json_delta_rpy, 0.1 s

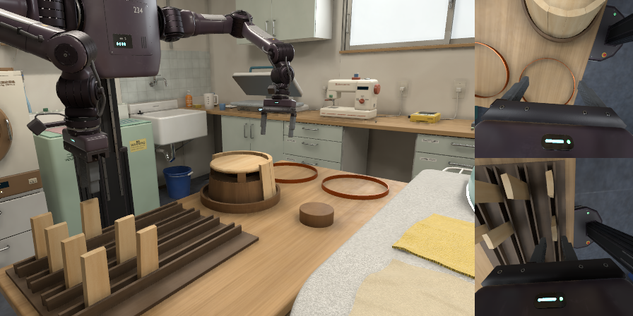R 349 -321 162, -11 2 -99, -99 10 11, 30. L 450 357 171, 0 -21 -98, -100 -4 0, 100. Base. Camera 1026 -700 401, -56 79 -26, 82 57 -3

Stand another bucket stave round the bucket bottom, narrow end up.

{"right": {"position": {"x": -1.1, "y": -0.2, "z": -8.1}}}
